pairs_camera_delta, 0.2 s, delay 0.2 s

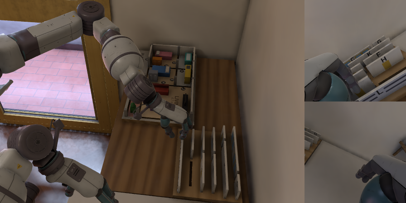R -166 272 859, 0 72 69, 93 26 -27, 119, tips 21 -14 152, 30 130 154, 6 130 155. L 97 128 1233, 14 72 68, -98 2 19, 18, tips 22 -39 154, 30 -77 155, 5 -77 154. Base. Camera 1042, 0 -72 -70

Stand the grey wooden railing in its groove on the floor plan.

R: position x=+0 y=+0 z=+0 rotation rx=+0.1 ry=+0.0 rz=+0.0 | L: position x=+13 y=+59 z=-43 rotation rx=+0.0 ry=+0.4 rz=-0.3 thumb thumb_x=+0 thumb_y=+0 thumb_z=+0 middle middle_x=+0 middle_y=+0 middle_z=+0 | base forward=+0 left=+0 turn_left=+0.0
